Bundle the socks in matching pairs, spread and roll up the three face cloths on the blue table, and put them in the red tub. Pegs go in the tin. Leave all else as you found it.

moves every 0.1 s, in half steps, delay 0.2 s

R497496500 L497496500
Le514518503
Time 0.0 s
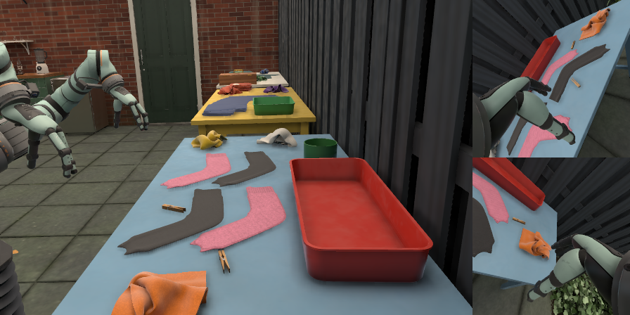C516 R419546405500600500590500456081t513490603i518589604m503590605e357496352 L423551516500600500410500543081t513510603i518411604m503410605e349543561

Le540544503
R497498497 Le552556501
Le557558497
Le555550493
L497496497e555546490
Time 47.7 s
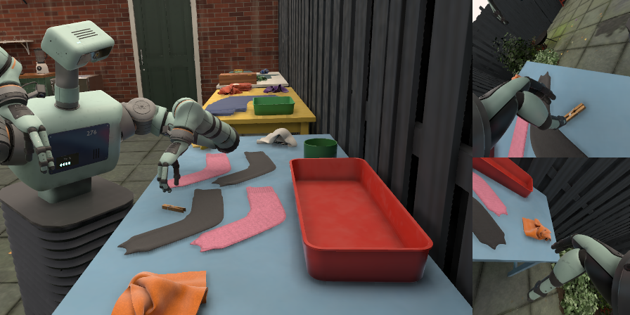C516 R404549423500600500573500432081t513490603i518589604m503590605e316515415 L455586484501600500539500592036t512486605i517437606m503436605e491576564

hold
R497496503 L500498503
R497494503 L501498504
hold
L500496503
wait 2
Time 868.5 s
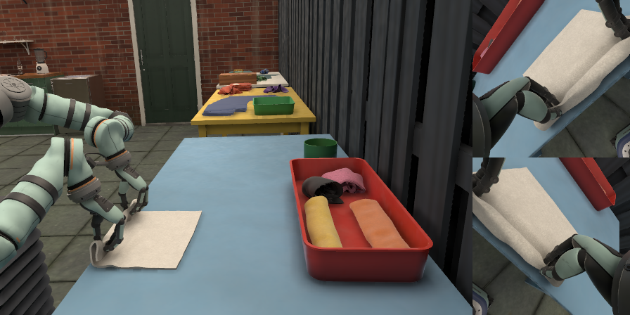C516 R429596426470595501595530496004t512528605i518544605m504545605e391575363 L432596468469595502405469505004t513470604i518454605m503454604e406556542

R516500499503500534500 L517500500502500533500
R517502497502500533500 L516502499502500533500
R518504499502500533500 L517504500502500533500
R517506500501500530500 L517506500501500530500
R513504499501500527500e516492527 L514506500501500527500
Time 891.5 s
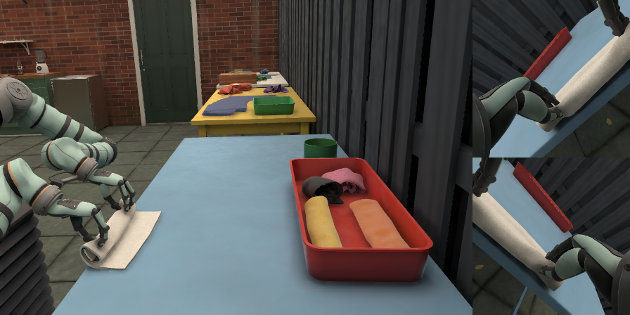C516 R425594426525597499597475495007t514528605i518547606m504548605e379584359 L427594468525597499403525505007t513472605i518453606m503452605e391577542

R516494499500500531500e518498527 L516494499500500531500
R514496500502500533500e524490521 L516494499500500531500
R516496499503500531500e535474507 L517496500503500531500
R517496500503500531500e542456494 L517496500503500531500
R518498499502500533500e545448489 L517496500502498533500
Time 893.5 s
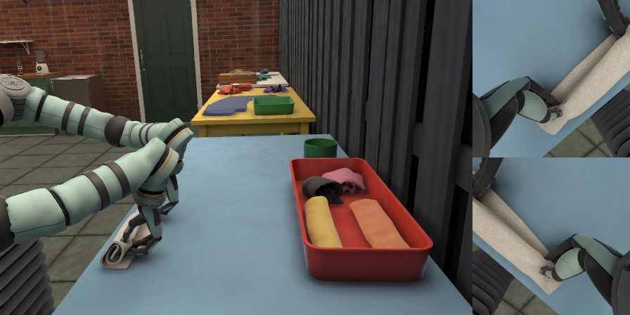C516 R442597425420560504560580497006t513528605i518546606m504548605e407558375 L444597468421561504439421503005t513471605i517455606m503453605e413556521

hold
L499496501
R497496500499500499500 L499496501499500499500
R497496500499500490500t500509498i499495498m500499500 L497496500499500490500t501491497i500506498m501501499
R497496500499500482500t500504499i499500499m500501500 L497494500499500482500t500496499i500500499m500499500
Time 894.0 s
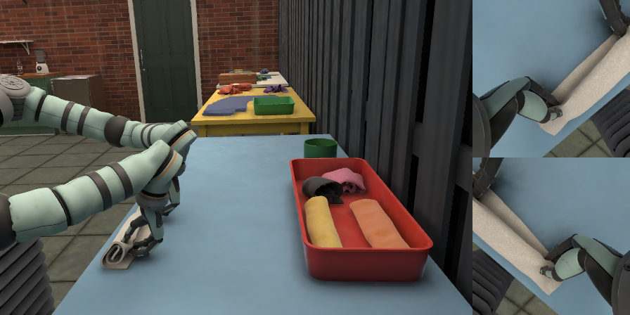C516 R442597425419559504559581497006t513528605i518546606m504548605e407557375 L444597468420559504441419503005t513471605i517455606m503453605e413556520

R497496500499500479500t500498500i499506500m500505501 L497494500499500479500t500502500i500494500m500495501e487522513
R497496500499500479500t500500499i500504499m500502500e487522493 L497498500499500479500t499501500i500496500m500497501
R500498500499500479500t500496500i500506499m500505500 L500500500499500479500t500505499i500493499m500494500
R500500500499500479500t499498500i500504499m500502500 L501498501499500479500t500502500i500497500m500498500
R501498499499500479500t499495500i500505500m500504500 L500500500500500477500t500504500i500495500m500496500
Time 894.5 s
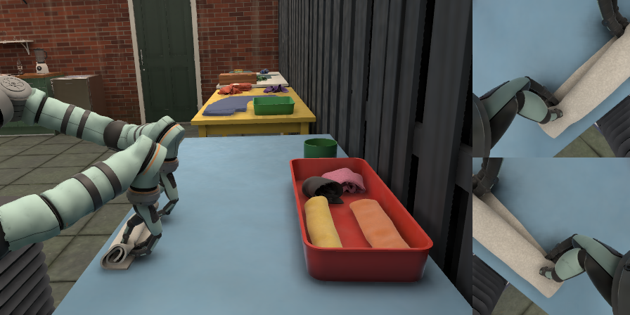C516 R442597425431572503572569496012t513527604i518551605m503552605e405561372 L445597467431572503428431504010t513472605i518450606m503449606e411560524

R500496500500500477500t500497500i500502500 L500498500500500477500
R499496499500500477500t500497500i500502501m500503500 L500496500499500479500t500504500i500497500m500496500
R500496500499500479500t500498500i500502500m500503500 L500496500499500479500t500502500i500499500m500498500
R500496500499500479500t500497500i500503500m500503500 L500498500499500479500t500503500i500497500m500497500
R500496500499500479500i500502500e484522499 L500496500499500479500i500498500
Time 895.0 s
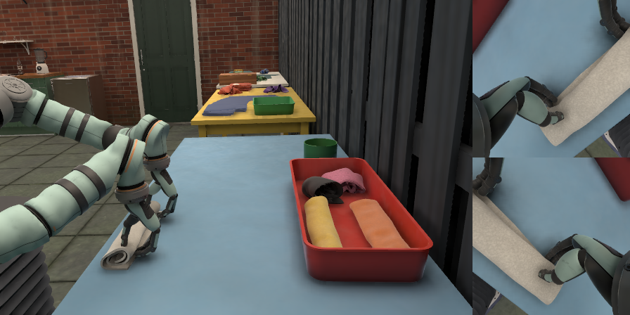C516 R444598425448585503585552496022t512522604i518557605m503557605e401565369 L446598468448585502415448504021t513478605i518444606m503444605e407564527

R500498500499500479500 L500496500500500477500t500502500i500498500m500498500
R499498501497500477500 L500498500500500477500e483524503
R497498500499500476500 L497500500499500479500
R497498500499500479500 L497498500499500479500
R497498500500500489500
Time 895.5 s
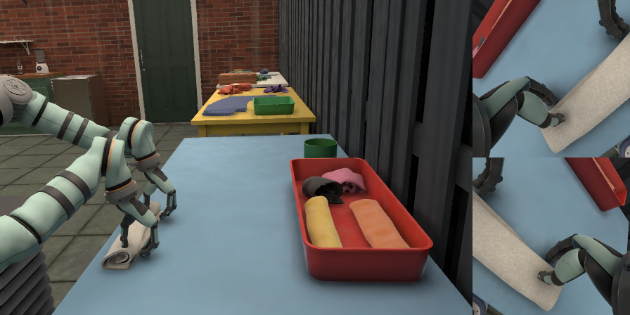C516 R445598425467594501594533495027t512519604i518559605m503559605e397570367 L447598467467594501406467505027t513480605i518441606m503441605e404569530

L497498500
Rt501501500
hold
L497496500500500497500
R497490500500500497500 L497492500
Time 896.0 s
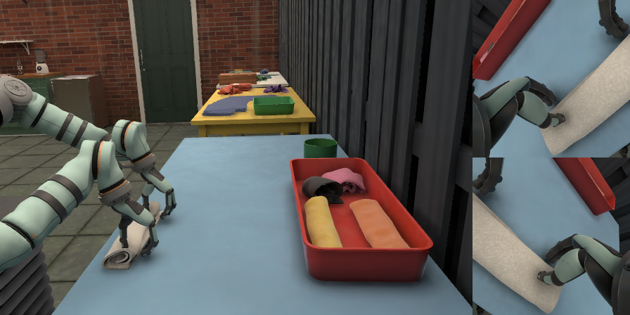C516 R445598425474596501596526495028t513519605i518559605m503559605e395572366 L447598467474596501404474505027t513481605i518441606m503441605e401571531

R497484500500500494500t500498500i500503500m500503500 L497486500500498497500t500502500i500498500m500498500
R496480501500498492500t500493500i500507500m500507500 L496478499501498493500t501507500i500493500m500493500
R492476500499498490500i500506500m500506500 L493474499500500489500t500507500
R480472500499500487500t500496500 L480472500499500487500t500504500
R467472502500500486500 L467474502500500486500
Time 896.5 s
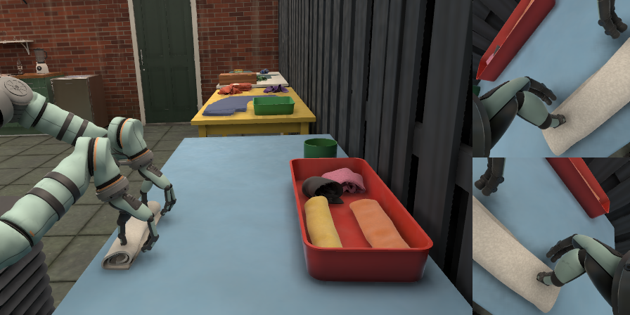C516 R445595425478598501598522496036t513515605i518564605m503564605e395572365 L447595467478598501402478504035t513484605i518437606m503437606e402571531

R459480504500500483500 L459480502500500483500
R458488503499500482500 L456488502499500482500
R463496500499500482500 L462498502499500482500
R469500500499500482500 L470500501500500483500
R476502501499500487500 L477502500501500487500
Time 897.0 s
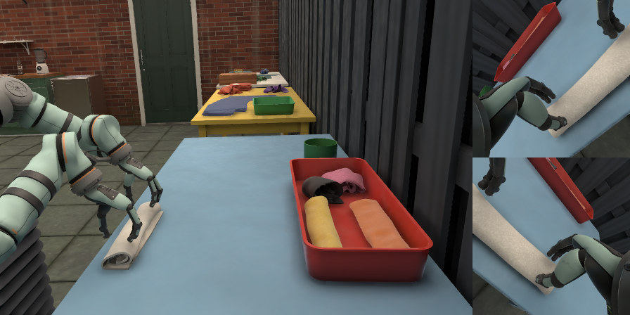C516 R436591426494600500600506495040t513513605i518566605m503566605e392573362 L438591468494600500400495504040t513487605i518434606m503434606e399572536

R482500501500500492500 L483502500500500492500
R490500501 L489500500
hold
hold
R497496500
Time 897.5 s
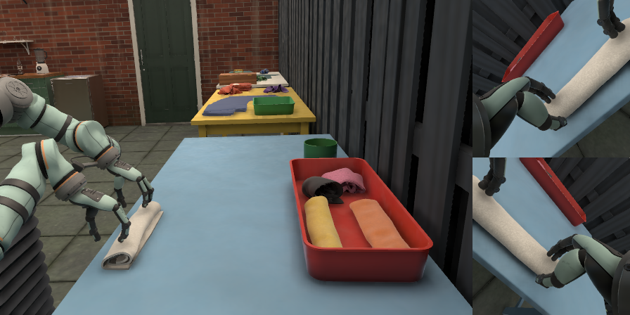C516 R432592426504600500600496495040t513513605i518566605m503566605e388576360 L434592468503600500400503504040t513487605i518434606m503434606e395575538

hold
R497498500 L497496500500500497500t500501500
R500502500 L499500499
R500504500 L499506499
R500508500 L500510500
R500514500 L501514501
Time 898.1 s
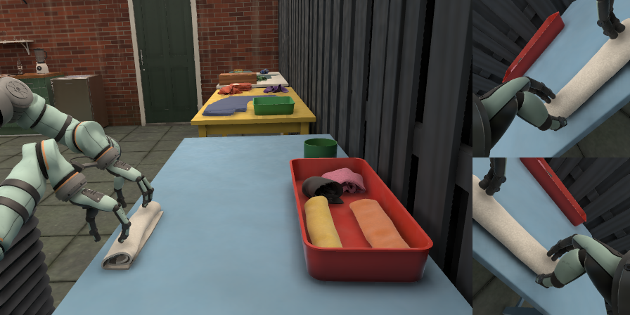C516 R432592426504600500600496495040t513513605i518566605m503566605e388577360 L434592468504600500400504504041t513488605i518434606m503434606e395575538

R501518499 L500518500500502500500
R501520499 L500520500
R494518500500502497500 L494518500
R486514500i500501500m500501500 L487512501500500497500
R479508501500500497500 L479506501i500499500
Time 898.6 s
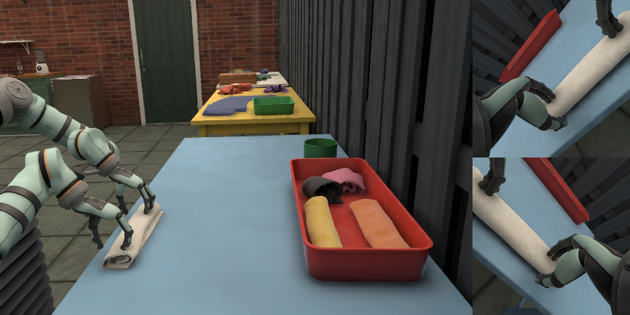C516 R433597426504600500600496496040t513513605i518565605m503565605e387578359 L435597468504600500400504505041t513488605i518434606m503434605e393576539

R473504501500500497500 L473504501500500497500
R469504500499500493500 L470506501500500492500
R467506502499500487500i499498500m500498500 L470506501499500487500i499502500
R467508502499500482500i499497500m500497500 L469506500499500482500
R467508502499500476500 L467508502499500476500m500503500
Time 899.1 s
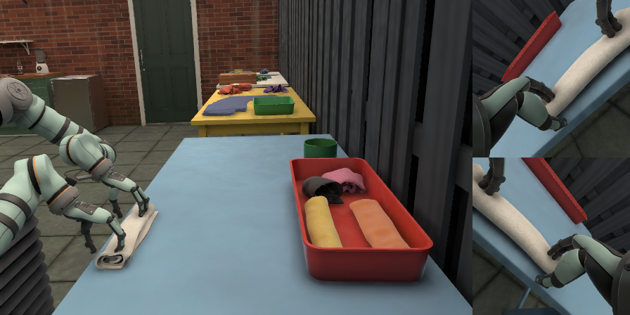C516 R427599426511599499599489495043t513513605i518568605m503568605e382582358 L429599468511599499401511505043t513488605i518432606m503432605e389580541

R470510501499500473500i500496500 L470510501499500473500i500503499m500503499
R475510503499500473500m500496500 L473510501499498473500m500504499
R479510501499500473500 L479510501499498473500e489502511
R480510500499500473500i500496500 L482510501499500473500i500503500
R482510501499500473500m501496500e496496490 L483510500500500472500
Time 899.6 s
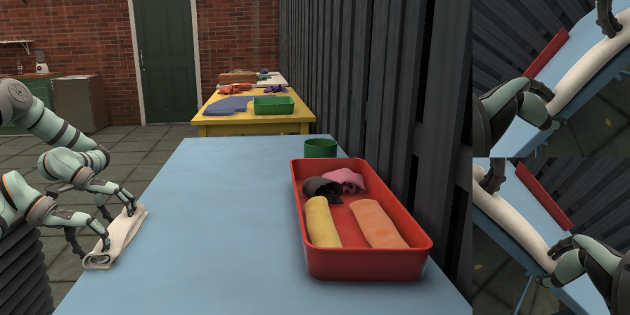C516 R421600427532595498594467495042t513513605i518568606m503568605e377584356 L423600468533595498406533504042t513488605i518433605m503433605e383583543

R482510501500500475500i499495499e499496493 L483510500499500473500m501504500
R483508500500498477500m500495499 L483508500499500479500
R486506500499500482500m500495499 L486506500499500482500
R490506501499500487500 L489506500500500486500i500504500
R493504501500500492500i500497500 L492504500500500492500m500504500
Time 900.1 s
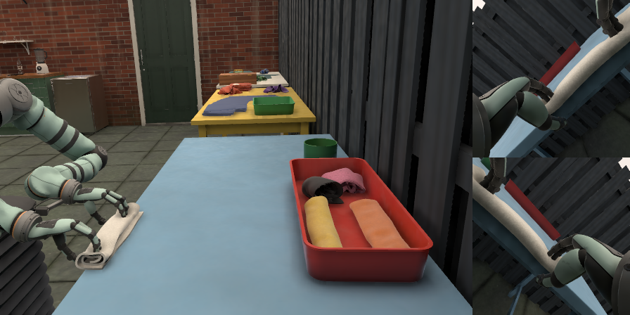C516 R418602427555583497583444496041t513513605i517566605m504567606e375584354 L420602469555583497417555504042t513488605i518433605m504433605e380583545

R496502499500500494500 L494502500500500494500
R497502500 L497502500
Lm499504500
Li499504500
Rt500503500i500496500m500498500 Lt500497500m500503500
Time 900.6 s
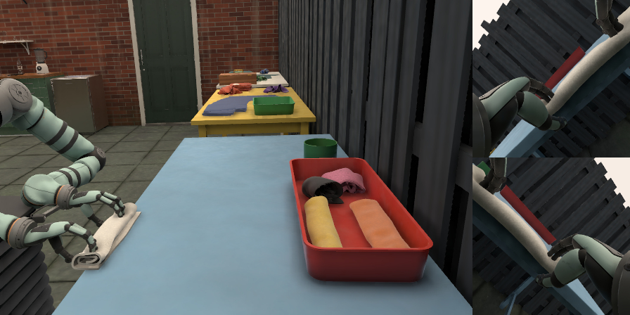C516 R416603427563578497578437496041t513513605i517566605m504566605e374585354 L419603469563578497422563504042t513488605i518434605m504433606e379584545

R500500500t500505500i500495500m500499500 L501500501t500495500i500505500m500501500
R503498500t500505500 L503498500
R506496500t500505500m500499500 L503498500t500495500i500505500
R506496500t500504500i500495500 L504498501t500496500i500505500
R504496499t500504500i500495500m500501500 L504496501t500496500i500506500
R504496499t500504500i500495500m500501500 L504496501t500496500i500506500m500499500
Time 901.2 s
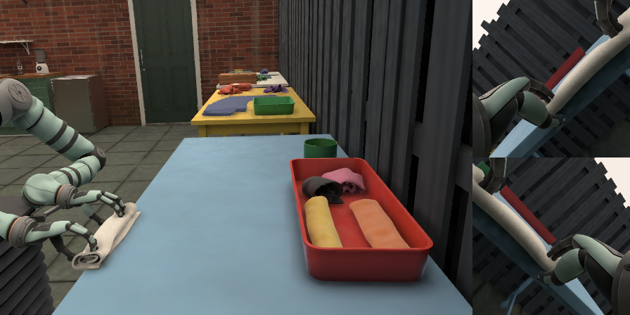C516 R417602427562578497578438496033t513519605i517563605m504566605e375584354 L419602469563578497422563504035t513482605i518436606m504434605e380584545

R506496500t500504500i500494500 L504496501t500496500i500507500
R506496500t500504500i500494500 L503496500t500496500i500507500
R504496499t500504500i500494500 L503496500t500496500i500508500
R504496499t500504499i500493499 L503496500t500496500i500509499
R504494499t500505499i500493499 L504496499t500496500i500510499
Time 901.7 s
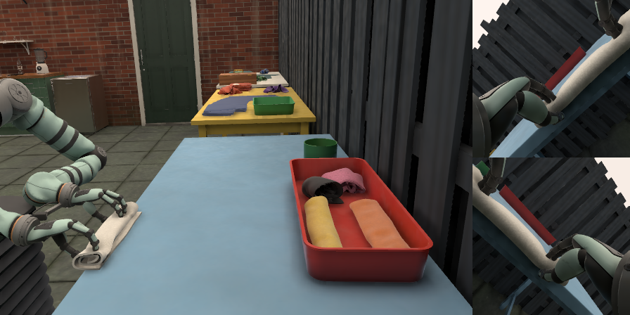C516 R418601427562578497578438496026t513523605i518558606m504566605e375584354 L420601469563578497422563504026t513477605i518442606m504434605e380583545

R504494499i500496499 L506496500t500495500i499504499
R504496499i500498500 Lt499495500
R504496499t500504500 L503496500t499494499
R504496501t500504500 L504496499t500493499
R504496501t500504500i500498499 L504496501t500493499
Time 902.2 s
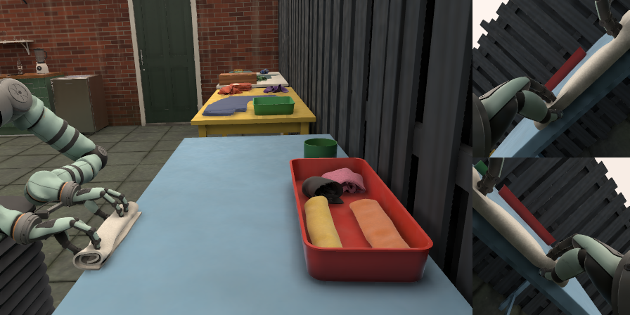C516 R420600426562578497578438496023t513526605i518556606m504566605e376583354 L421601468562578497422563504021t513473605i518445606m504434605e381583545

Rt499506499 L503494500
L503494500t500494500
Rt499505499 Lt500494499e510492501
R499498499t500505500i500499500 Lt500493499
Lt500493499i500504499
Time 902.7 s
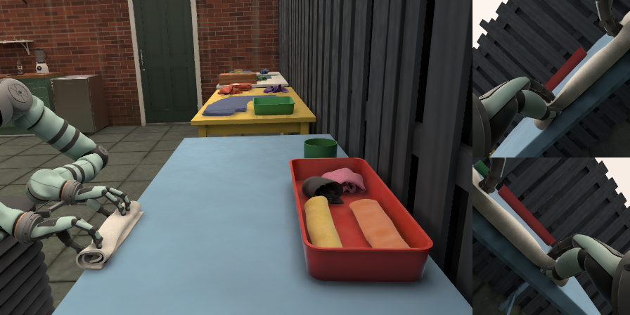C516 R420600427562578497578438496019t513530605i518556606m504566605e376583354 L423600468562578497422562504017t513468606i518444606m504434605e381583545

Rt500505500 Lt500492497i500508498m500502499
Rt500506499 Lt501488495i500512497m500504499
Rt500507499 Lt501485494i499514496m500505499
R500498500t500507499
Ri500497499 Lt501487495i499513496
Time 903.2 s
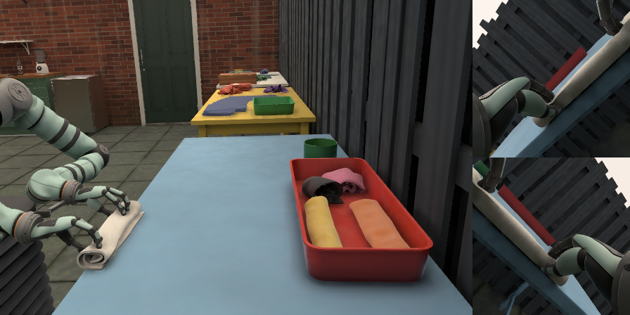C516 R420600427562578497578438496015t513534605i518558606m504566605e376583354 L423600469562578497422562504012t513464605i518444606m504436605e382582545

Rt500506498i499493499m500498500
Rt501512496i499488498m500495500 Lt501487495i500514496
Rt501516494i499485496m500493499 Lt501486495
Rt501517494 Lt501486494
Rt501517494i500485496m500496499 Lm500502500
hold
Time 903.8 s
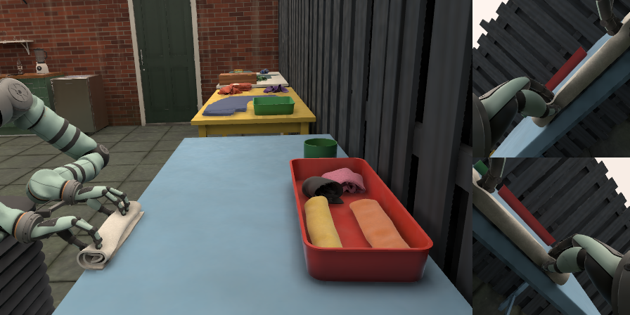C516 R421600427562578497578438496009t513537605i518556606m504562605e376583354 L423600469562578497422562504010t513463605i518444606m504438605e382582545

hold
hold
Rt501517494m500497500
R500494500 L500494500
R500488500m500496499 L500488500
R503480500e511492500 L503478500500502503500
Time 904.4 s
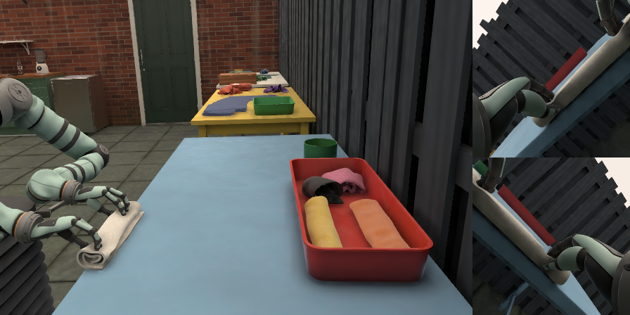C516 R421600427562578497578438496008t513538605i519556606m504561605e376583354 L423600469562578497422563504010t514463604i518444606m504438605e382582545

R507470499499500501500i498485496 L507470499
R513462499 L513462499
R517456500501500501500 L517456500500500500500
R523452500i499485495 L521452499e523486494
R528454497500500500500e527478501 L528452497500500503500e527482493
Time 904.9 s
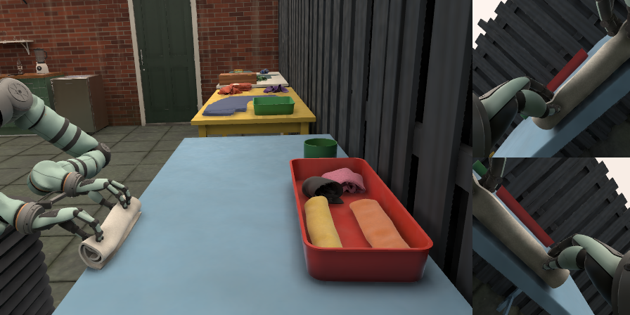C516 R423593426561579497579439496007t513538605i518555607m504560605e379581355 L425592468561579497421561504009t514463604i519444606m504438605e385580545

R530458499 L531458497e525482494
R527464499499500501500 L527466499e523482497
R521474499 L523474500
R517480500 L517480500
R511488500 L510486499
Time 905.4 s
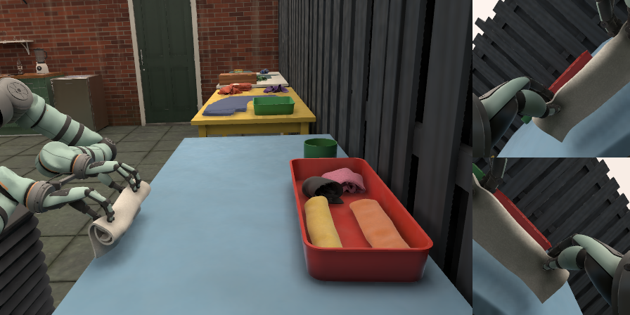C516 R431582426560580497580440496007t513538605i518555606m504559605e385577355 L433582468560580497420560504009t514463604i519444606m504438605e391576544

R504492499
hold
hold
hold
R497498500 L499498501
